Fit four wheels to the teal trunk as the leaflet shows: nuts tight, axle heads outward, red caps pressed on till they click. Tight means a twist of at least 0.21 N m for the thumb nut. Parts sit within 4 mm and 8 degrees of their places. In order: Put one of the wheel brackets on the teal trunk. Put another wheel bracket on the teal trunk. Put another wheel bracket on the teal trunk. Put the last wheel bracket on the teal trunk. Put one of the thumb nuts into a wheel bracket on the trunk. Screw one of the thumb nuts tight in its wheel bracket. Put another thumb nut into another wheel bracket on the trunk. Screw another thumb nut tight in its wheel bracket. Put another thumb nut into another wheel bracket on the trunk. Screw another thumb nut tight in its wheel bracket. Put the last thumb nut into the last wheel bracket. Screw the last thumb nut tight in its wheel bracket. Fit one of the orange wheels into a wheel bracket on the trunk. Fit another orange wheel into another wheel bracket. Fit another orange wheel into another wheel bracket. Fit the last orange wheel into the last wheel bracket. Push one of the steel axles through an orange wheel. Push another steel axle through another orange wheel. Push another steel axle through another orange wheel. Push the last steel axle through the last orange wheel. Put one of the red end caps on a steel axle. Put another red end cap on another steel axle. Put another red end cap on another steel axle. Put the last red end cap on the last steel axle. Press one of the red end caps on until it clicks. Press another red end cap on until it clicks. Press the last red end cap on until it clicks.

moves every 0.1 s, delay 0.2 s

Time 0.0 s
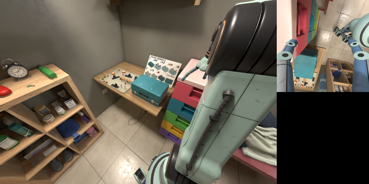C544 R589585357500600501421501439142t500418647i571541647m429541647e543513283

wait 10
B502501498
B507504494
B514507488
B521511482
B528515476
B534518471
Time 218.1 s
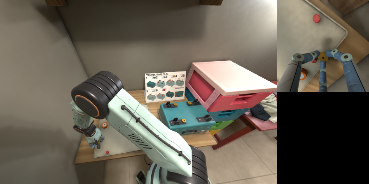C544 R429679306500600500402500481021t500482646i516509646m483510646e475546291

R538465512500498500500
R539466514500498499500
R540467515500498499500
R541469516500498499500
R543470518499498499500
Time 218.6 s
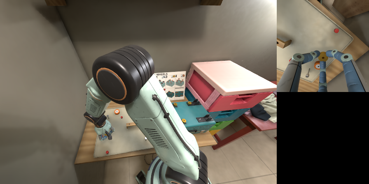C544 R446661311499600500403499478021t500482646i516509646m483510646e494529289

R544472518
R544474518500499499500
R545475519
R545477518
R547479517
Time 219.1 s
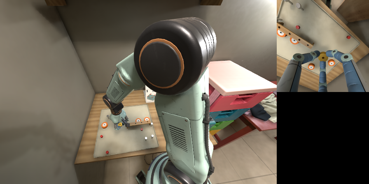C544 R470645320499600500403499474021t500482646i516509646m483510646e515517285

R548480517
R549482517500501499500
R550484515
R550485514500501499500
R551486513501502499500
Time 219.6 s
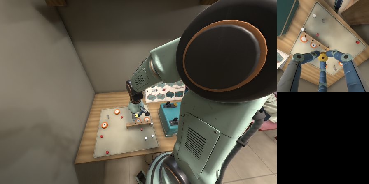C544 R496634330499600500403499475021t500482646i516509646m483510646e530512276

R552488511
R552489509500502499500
R553491508
R554492507500502498500
R555494504
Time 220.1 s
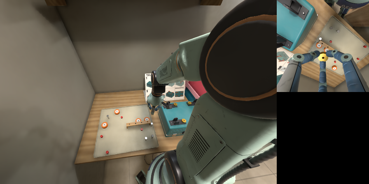C544 R527626337498600500403498478021t500482646i516509646m483510646e535510269

R554496502500501499500
R555497501
R556498499
R555500497500499498500
R555502496
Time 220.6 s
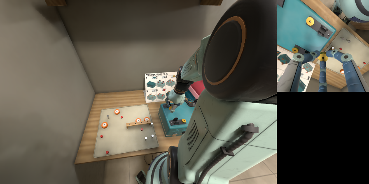C544 R558623338499600500402499479021t500482646i516509646m483510646e535511270

R555503495500498499500i485492492
R555505493500496499500
R554508492500495499500
R553511491500495499500
R550516492500493499500
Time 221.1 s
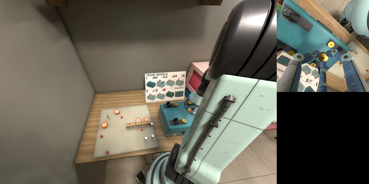C544 R584625335499600500403499476021t500482646i516509646m483510646e542512279

R543519495500492498500
R527520498500494498500
R512518499500497499500
R503511500
hold
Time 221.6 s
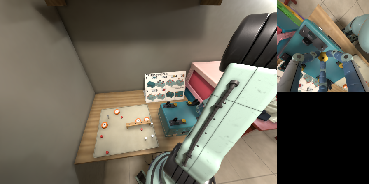C544 R608634332499600500407499464021t500482646i516509646m483510646e556516289

hold
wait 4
R501501500
R501504500
R501505500
R500505500
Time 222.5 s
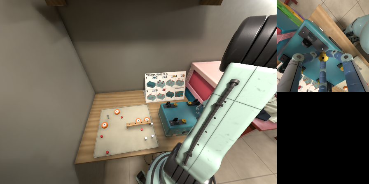C544 R609636332500600500407500464021t500482646i516509646m483510646e558517291

R500505500
R501505500
R501505500
R501505500
R500505500
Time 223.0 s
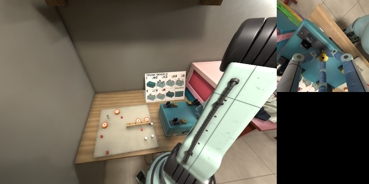C544 R609639332500600500407500464021t500482646i516509646m483510646e559517292

R500505500
R500506500
R500506500i485493493m517490491
R500505500
R500505500
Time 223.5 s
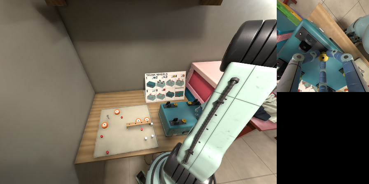C544 R609642332500600500407500464021t500482646i516509646m483510646e561518294

R500504500
hold
R500500500
hold
hold
hold
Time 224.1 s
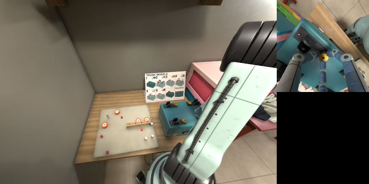C544 R609644332500600500407500464021t500483646i516510646m483510646e561519294

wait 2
R500500500500507500500
R500500500500518500500
R500501500500533500500t500511495m516490491
R500501500500545500500
R500500501500551500500
R500500501500553500500
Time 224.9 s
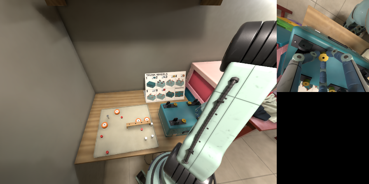C544 R609644331500600500400500491021t500483646i516509646m484511646e561519294

R500500501500553500500i484495493m514490492
R501500501500552500500
R501501501500553500500
R501500502500553500500
R501500502500552500500i483496492m513489492
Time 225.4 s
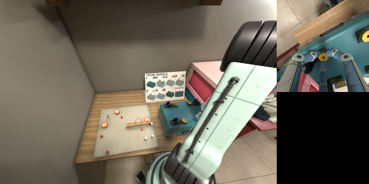C544 R609644331500600501446499584021t500483646i517509647m484511646e561519294

R501501502500552500500
R502500502500552500500
R502500502500553500500
R502500502500553499500
R502500501500553499500
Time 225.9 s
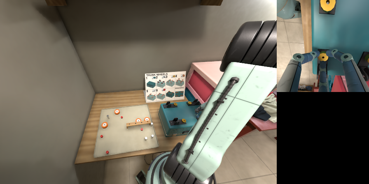C544 R609644331500600500542500591021t500482647i517509646m484509646e562519294

R503500501500553500500
R503500501500552500500
R503500501500553500500
R502500500500553499500
R502500500500552499500
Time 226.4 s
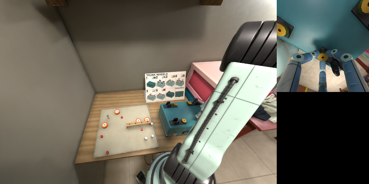C544 R609644331500600500599500513021t500481647i516508646m483509646e562519294

R502500500500552500500
R502500500500553500500
R502500500499553500500
R502500499499552500500t500513494i486496494m515492492
R501500499500552499500
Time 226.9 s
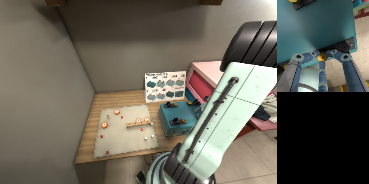C544 R609644332500600500564501423021t500481647i515509646m482508646e562519294

R501500499500553499500
R501500499499553500500
R501500500499552500500
R500500500500548500500
R500500500500530500500t500511495i487494494
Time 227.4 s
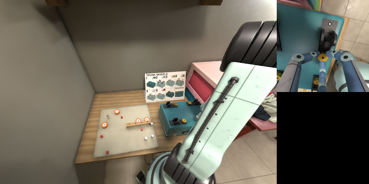C544 R609644332500600500469500405021t500482646i515510646m482509646e562519294

R500500500500511500500
hold
hold
R500500500500499500500t500506498i493496497m508495497
R500500500500497500500t500501500i499500500m501500500
R500498500499494500500t500498500i502501500m498501500
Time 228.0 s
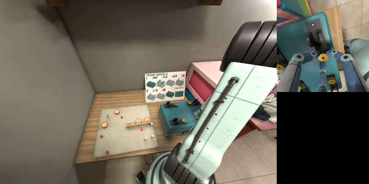C544 R609644332500600501437500422021t500483646i515510646m482510646e561519294

R500497500499488500500t500496500i503502500m497502500
R499495500500470500500t500496499i504502499m497502499
R499493500500453500500
R499495499500444500500t500497500i503501500m499501500
R500498500500444501500
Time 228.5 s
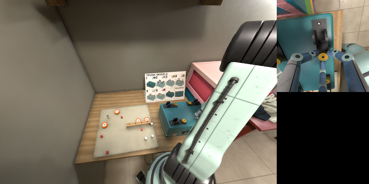C544 R609643332500600500451500413027t500479646i518511647m480511647e561518294

R500500500500443501500
R500500500501443500500t500499500i501500500
R500500500501443500500
R500500500500443500500
R500500500500444500500
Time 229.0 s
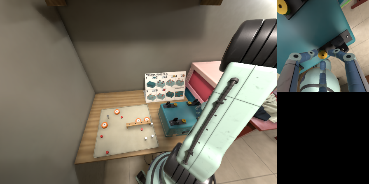C544 R609641331501600500560500420033t500476646i521512646m478512647e560518293

R500500500500443501500
R500500500500443501500
R501500500500443500500
R501500500500443500500
R500500500500444501500
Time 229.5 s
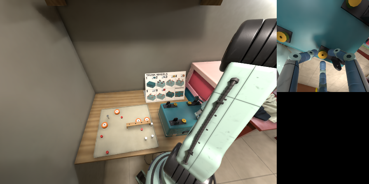C544 R609641332500600500600500506033t500475646i521512646m478512647e560518293

R500500500500444501500
R500500500501443500500
R500500500501443500500
R500500500500443500500
R500500500500443500500
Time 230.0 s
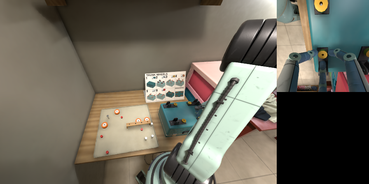C544 R609641332500600501531499595033t500475646i521512646m479512646e560518293

R500500500500443500500
R500500500500443500500
R500500500500443500500
R500500500500444500500
R500500500500444500500
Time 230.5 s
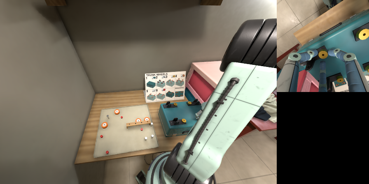C544 R609641331500600500430500572033t500475646i521512646m479512647e560518293

R500501500500443500500
R500502500500448500500
R500502500500467501500
R500501500500489501500
hold
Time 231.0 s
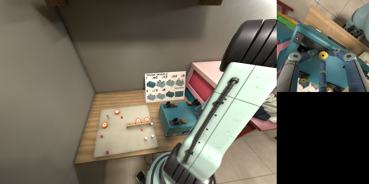C544 R609642331500600500403500474033t500475646i521512646m479512647e560518293

hold
R500502500t500504500i496498500m504498500
R500504500
R500504500t500504500i496498500m504498500
R500503500t500504500i496497500m504498500
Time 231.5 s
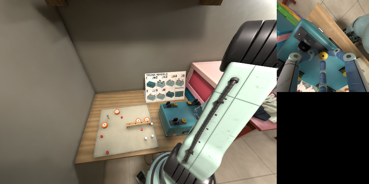C544 R609642331499600499406499465030t500477646i520512646m480512647e561518294

R500502500500502499500t500504500i496497500m500500499
R500502500500504499500t500504501i501500500m500500499
R500502500500510500500t500502499i496498498m505497498
R500502500500518500500t500506497i490495495m511493496
R500501500500532500500t500510494i484492492m516491493
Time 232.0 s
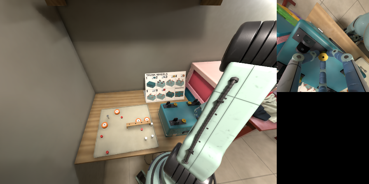C544 R609644332500600500405500470024t500481647i518510647m481511646e561519295

R499500499500545500500t500511495i484492492
R500500499499551499500
R500500500499552499500
R500500500499553500500t500510495
R500500500500553500500
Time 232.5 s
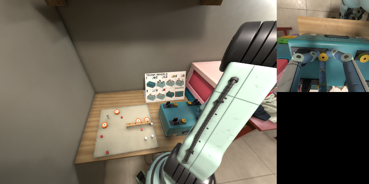C544 R609644331500600499406500533021t500482646i517509646m483509646e561519295

R500500500499551499500
R500500500499552499500
R500500500499553499500
R500500500500552500500
R500500501500551500500
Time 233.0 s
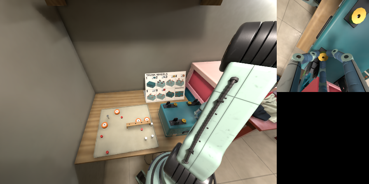C544 R609644331500600499487501599021t500482646i517509646m484509646e562519295

R500500501499552499500
R500500501499552499500
R500500500500552499500
R501500500500552500500
R501499501499553500500
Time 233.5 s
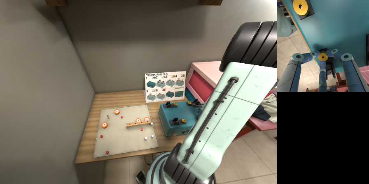C544 R609644331499600499575501566021t500482646i517509646m484508646e562519295

R501499501499553499500
R501500500500552499500i484494493m513495494
R501500500500552499500
R501499500499551500500
R501499500499552500500
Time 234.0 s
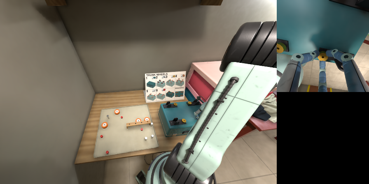C544 R609644331499600499596501471021t500481646i517508646m484508646e562519295

R501500500500553499500
R501500500500552499500
R501499500499551499500
R501500500499552500500
R501500500500552500500
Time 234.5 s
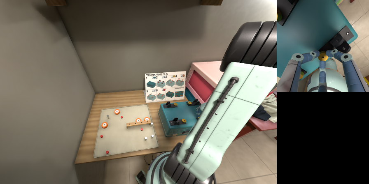C544 R609644331499600500528500404021t500481646i516509646m483508646e562519295

R501499499499552499500
R500499499499549499500
R500500500500530499500t500511494m515494493
R500500499500510500500
R500499499
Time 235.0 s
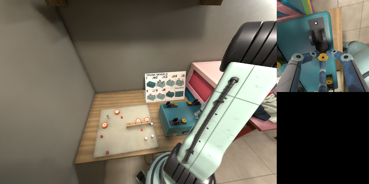C544 R609644331500600500440500420021t500482646i516509646m483509646e562519294

hold
Rt500508496i489494494m511496495
R500499499500499500500t500503499i496498498m504499498
R500499500500497500500t500499500i501501500m499501500
R500498500500493500500t500497500i503502500m497502500
R500497499500487499500t500495500i504502500m496502500
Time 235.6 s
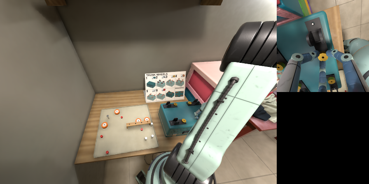C544 R609644331499600500438499422022t500481646i517509646m482509646e562519295

R500495499500470499500
R500494499500453500500t500499500i502501500
R500495500500445501500t500499500i502501500m499501500
R500498500500443501500m499501500
R500500500501443500500t500498501m500501500
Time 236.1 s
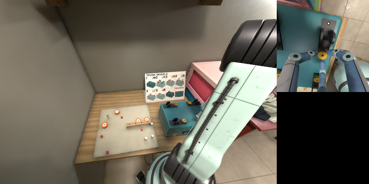C544 R609642331500600500489500401031t500477646i521512647m478511647e560518293

R500500500501444500500m500501500
R500499500500444500500
R501500500500443500500
R500500500500443501500
R500500499500443501500
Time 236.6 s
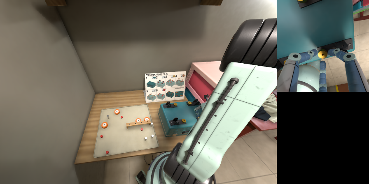C544 R609641331501600500576499435034t500475647i521512646m478512647e560518293

R500500500500444500500
R500500500500444500500
R500500500500443501500
R500500500500443501500
R500500500501444500500
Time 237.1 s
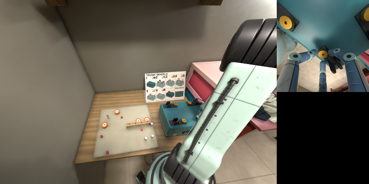C544 R609641331500600500588500548034t500475647i522512646m478512647e560518293

R500500500501444500500
R501500500500443500500
R500501500500442500500
R500500500500444500500
R500500500500443500500
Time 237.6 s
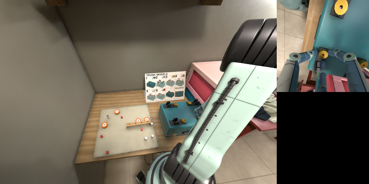C544 R609641331500600501509499600034t500475647i522512646m478512646e560518293

R500500500500443500500
R500500500500443500500
R500500500500443500500
R500500500500443500500
R500501500500443500500
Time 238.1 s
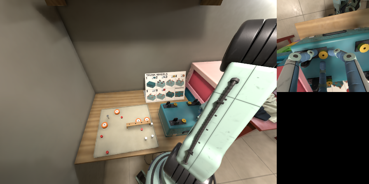C544 R609641331500600500411500546034t500475647i522512646m478512646e560518293

R500502500500447500500
R500502500500467500500
R500501500500489500500
hold
hold
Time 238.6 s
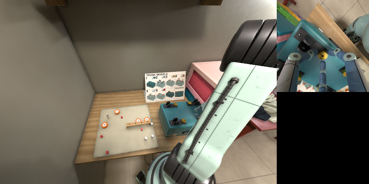C544 R609642331500600500406500466034t500475647i522512646m478512646e560518293

R499502500t500505500i496498500m504498500
R499504501
R500504501t500506500i496498500m504498500
R500503500t500506500i496498500m504498500
R500502500500502500500t500505500i496498500m504498500
